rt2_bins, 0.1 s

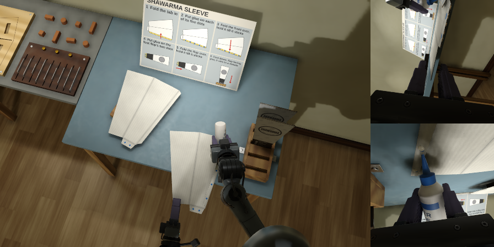R 606 -59 834, 72 4 -69, -6 100 0, 39. L 388 111 781, 99 -17 0, 0 0 -100, 26. Base. Camera 206 81 2091, 35 -1 -94, -3 -100 0

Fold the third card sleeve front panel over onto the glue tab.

0 116 134 129 128 128 128 252 128 128 128 128 128 128 185 128 128 128
